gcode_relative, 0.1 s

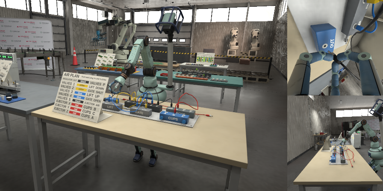R 586 -67 102, 57 -34 -75, 65 -37 67, 13, tips 0 -14 132, 13 6 132, -13 8 132. Base. Camera 1961 836 510, -88 -40 -25, -42 91 3

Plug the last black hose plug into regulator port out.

G91 G1 X0.8 Y0.0 Z-2.5 A0.1 B-0.5 C0.0 S0.0
